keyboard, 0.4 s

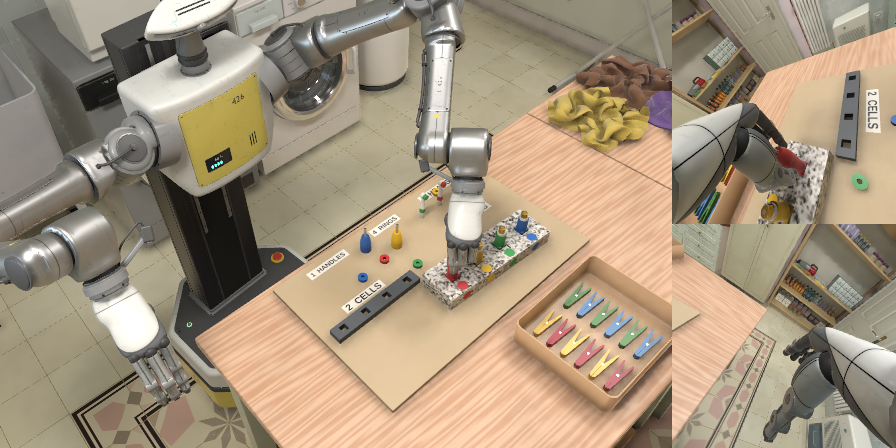R -322 827 491, 0 100 0, 58 0 -82, 104, tips 9 -10 133, 25 112 135, 7 113 135, -11 113 131. L 183 970 791, 0 100 1, 11 -1 99, 19, tips 15 -26 134, 17 -76 136, 7 -46 78, -11 -44 71. Base. Camera 1076, -4 73 68, 100 6 0

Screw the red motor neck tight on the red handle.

L> d1 q2 middle 0 -1 1
